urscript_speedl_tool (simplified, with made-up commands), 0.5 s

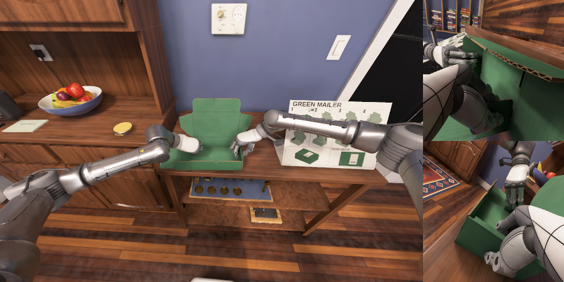R 135 530 491, -13 99 1, -99 -13 2, 4, tips 17 40 132, 25 60 134, 6 61 133, -11 62 131. L -83 526 531, 10 73 67, -98 -5 20, 1, tips 16 -36 134, 25 -55 136, 7 -52 133, -11 -47 129. Base. Camera 1364, 0 67 75, 100 0 0

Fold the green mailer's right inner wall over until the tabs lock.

right: speedl(in_tool([0.000, -0.001, 0.012, 0.19, 0.01, -0.01]), a=5)
right: rq_move(255)
right: set_thumb([-0.001, -0.016, 0.006])
right: set_index([0.001, 0.012, 0.005])
right: set_middle([0.001, 0.005, 0.001])
right: set_ring([-0.001, 0.002, 0.000])
left: speedl(in_tool([-0.026, -0.030, -0.136, 0.01, 0.08, -0.35]), a=5)
left: rq_move(225)
left: set_thumb([-0.001, 0.008, -0.001])
left: set_index([0.000, -0.015, -0.001])
left: set_middle([0.000, -0.017, 0.001])
left: set_ring([0.000, -0.021, 0.003])
set_base([0.000, 0.000, 0.000])
